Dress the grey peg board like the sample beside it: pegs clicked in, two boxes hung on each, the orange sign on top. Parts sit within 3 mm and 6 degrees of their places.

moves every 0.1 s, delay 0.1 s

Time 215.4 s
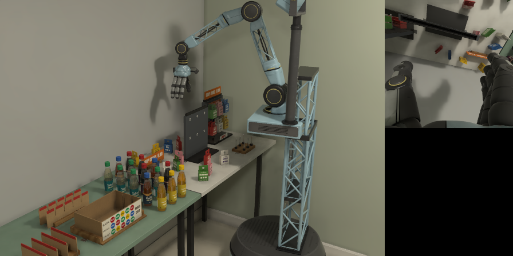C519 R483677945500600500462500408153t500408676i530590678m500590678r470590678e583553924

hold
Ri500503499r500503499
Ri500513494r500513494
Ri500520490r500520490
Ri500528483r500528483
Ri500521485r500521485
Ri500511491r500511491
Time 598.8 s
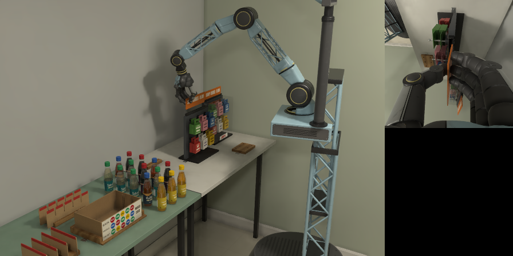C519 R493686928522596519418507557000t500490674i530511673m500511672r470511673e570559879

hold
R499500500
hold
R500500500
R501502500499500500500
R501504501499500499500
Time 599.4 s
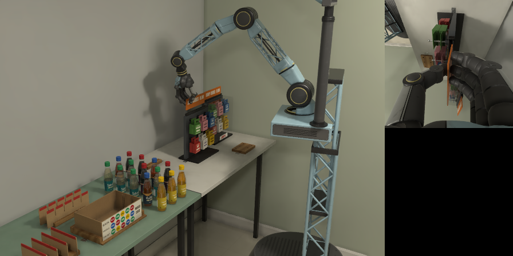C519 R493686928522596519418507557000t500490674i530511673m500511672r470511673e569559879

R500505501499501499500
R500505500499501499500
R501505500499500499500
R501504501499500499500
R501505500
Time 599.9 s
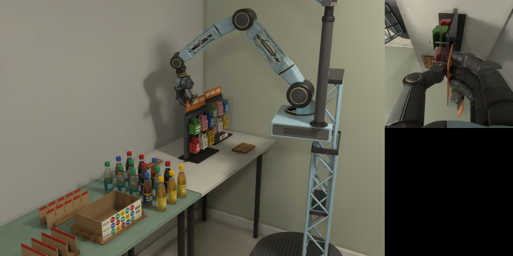C519 R493689928524596517418510557000t500490674i530511673m500511672r470511673e568561881

R500505500
R500505500
R500505500
R500505500
R500505500
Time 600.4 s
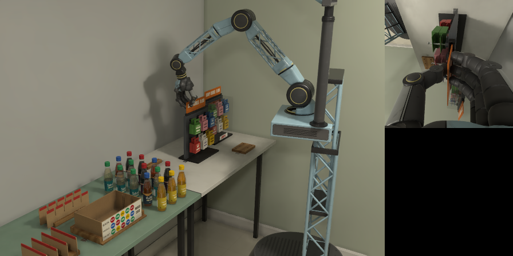C519 R493692928524596517419510557000t500490674i530511673m500511672r470511673e566562881

R500504500
R500504500
R500504500
R500504500
R500503500
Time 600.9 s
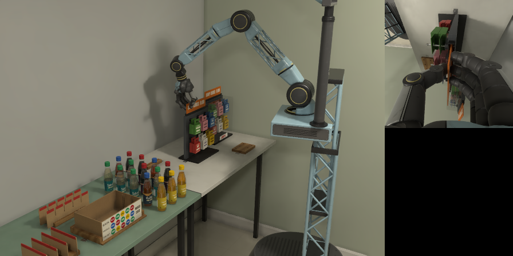C519 R493694928524596517419510557000t500490674i530511673m500511672r470511673e566563882

R500502500
R500502500
R500503500
R500500500
hold
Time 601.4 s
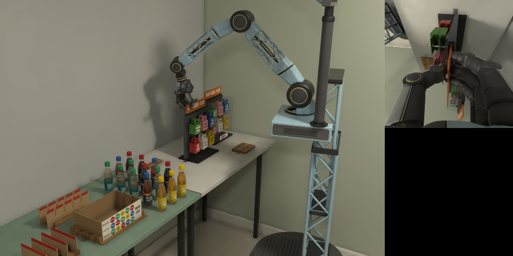C519 R493695928524596517419510557000t500489674i530511672m500511672r470511672e565563882

hold
hold
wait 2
Rt500500501i500496501m500496501r500496501
Rt500500502
hold
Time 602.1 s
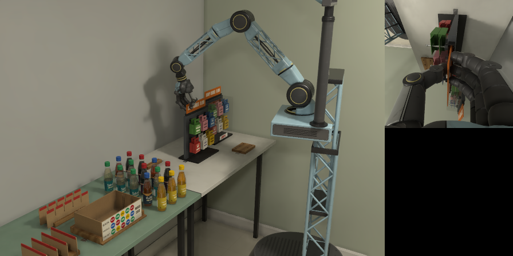C519 R493695928524596517419510557000t500488675i530510674m500511673r470511674e565563882

Rt500503501i500496501m500496501r500496501
Rt500507498i500496500m500496500r500496500
R501501500t500510496i500496500m500496500r500496500
hold
hold
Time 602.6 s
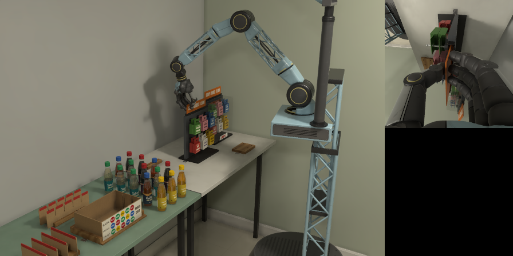C519 R493694928524596517419510557000t500486677i530508675m500508675r470508675e565563882

Rt500506496i500498501m500498501r500500501
Rt500506495i500497501m500496500r500498501
Rt500507495i500496500r500497501
Rt500509494i500496500m500496501
Rt500496497i500505500m500506501r500506501
Ri500504500m500504499r500504500
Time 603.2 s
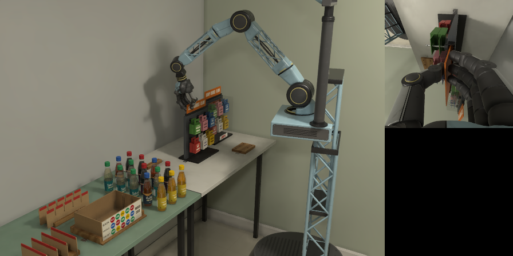C519 R493695928524596517419510557000t500485676i530508677m500508677r470507677e565563882

Rt500495497i500504499m500504499r500504499
Rt500492501i500504499m500505500r500504499
Rt500494502i500506500m500507501r500506500
Rt500497503i500507502m500508502r500507501
Ri500506502r500506502
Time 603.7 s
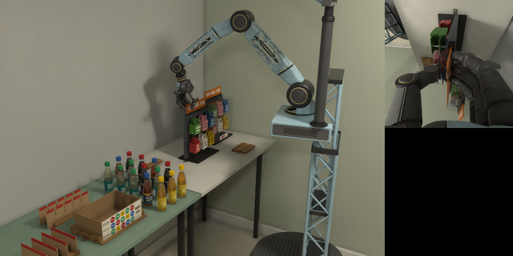C519 R493695928524596517419510557016t500477674i530515676m500516677r470515677e565563882

Rr500504501
hold
hold
Ri500501500
hold
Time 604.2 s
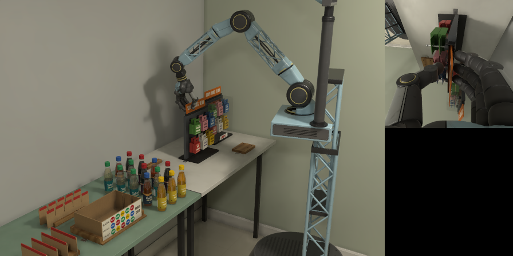C519 R493695928524596517419510557020t500477676i530520678m500520678r470520678e565563882

R501500500
R502500499
R502500499
R501500499
R501500499
hold
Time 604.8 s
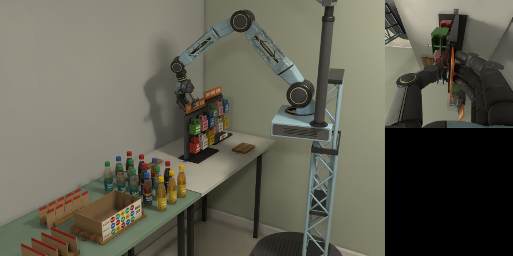C519 R494695928524596517419510557020t500477676i530520678m500520678r470520678e566563881

R502500499
hold
hold
R501500500
hold
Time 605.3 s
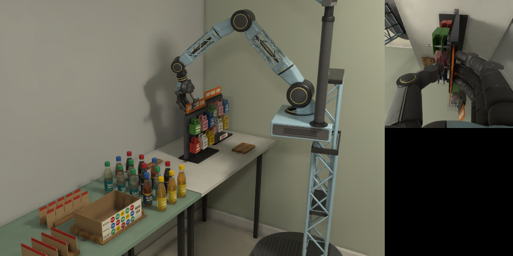C519 R494695927524596517419510557020t500477676i530520678m500520678r470520678e566562881

hold
hold
hold
hold
hold
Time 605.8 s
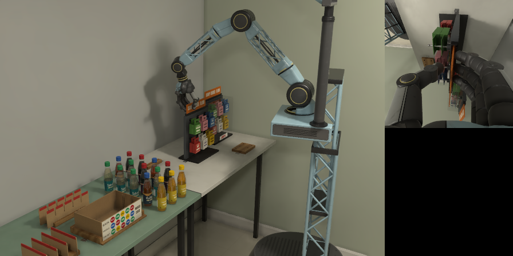C519 R494695927524596517419510557020t500477676i530520678m500520678r470520678e566562881

hold
hold
hold
R499497500
R498494501
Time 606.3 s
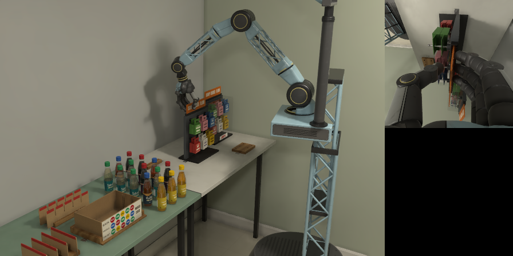C519 R494695927524596517419510557020t500477676i530520678m500520678r470520678e566562881

R498488502
R498482502
R497475502
R499471500
R504471497
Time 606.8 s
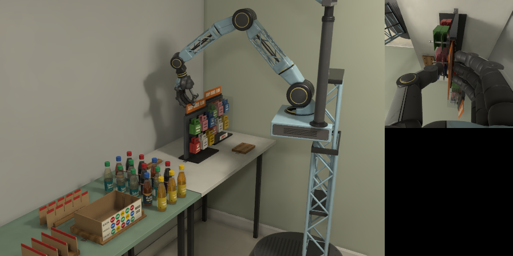C519 R493686928524596517419510557020t500477676i530521678m500520678r470520678e570559880

R510472494
R519476488
R528482482
R534487478
R536491477
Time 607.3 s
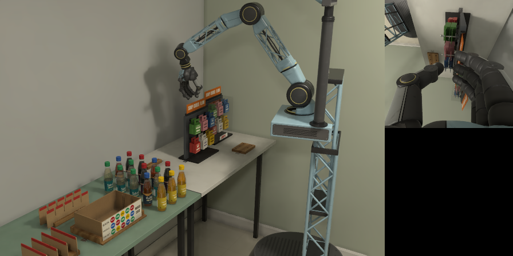C519 R503674922523596517418510557020t500477676i530521678m500520678r470520678e582549874

R537495477
R537498476
R536498477
R534498479
R526498484
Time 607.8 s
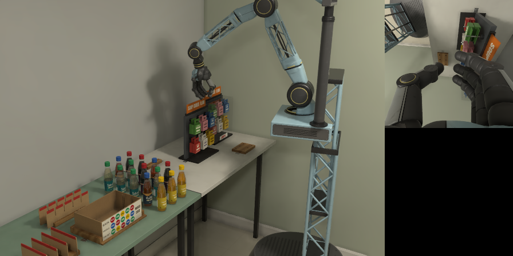C519 R522671909523596517418510557020t500477676i530521678m500520678r470520678e598540866

R516499489
R507500495
hold
hold
R500500500
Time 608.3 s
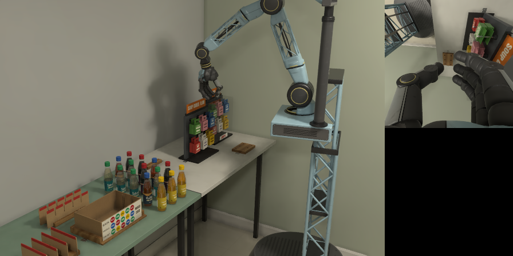C519 R528671905524596517418510557020t500477676i530521678m500520678r470520678e602539865

hold
hold
hold
hold
hold
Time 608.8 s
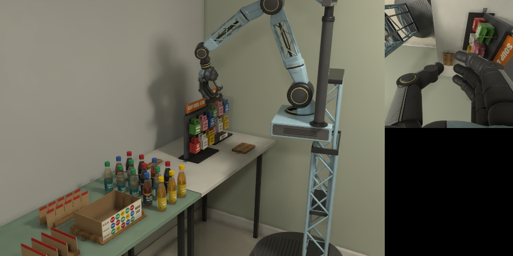C519 R528671905524596517419510557020t500477676i530521678m500520678r470520678e602539865

hold
hold
hold
hold
hold
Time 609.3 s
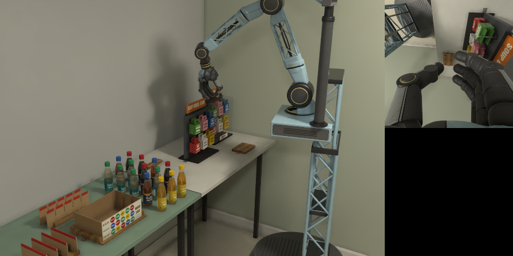C519 R528671905524596517419510557020t500477676i530521678m500520678r470520678e602539865

hold
hold
hold
hold
hold
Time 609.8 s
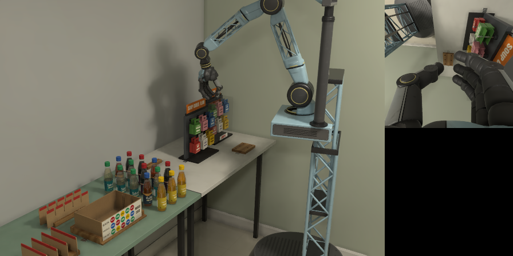C519 R528671905524596517419510557020t500477676i530521678m500520678r470520678e602539865

done
